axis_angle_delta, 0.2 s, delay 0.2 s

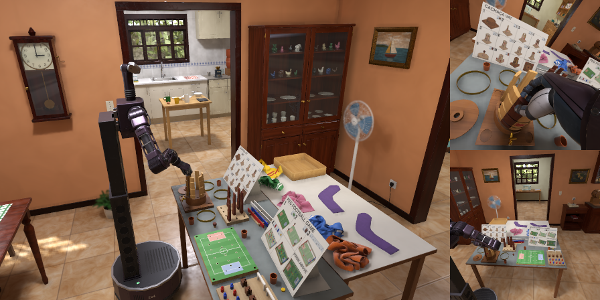R 337 -119 223, 9 25 -96, 93 -36 0, 14, tips 15 28 105, 19 57 104, 4 54 103, -9 34 56, -18 33 50. Base. Camera -9 -1904 1127, 31 87 -38, 94 -34 -2

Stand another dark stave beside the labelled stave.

position: 2.0 -1.9 3.1; rotation: -0.43 0.08 0.90 4.7; gripper: 2.7; thumb: -0.2 -1.0 0.0; index: 0.1 0.2 0.1; middle: 0.1 0.5 0.2; ring: 0.0 0.0 0.0; little: 0.0 0.0 0.1
base: 0.0 0.0 0.0
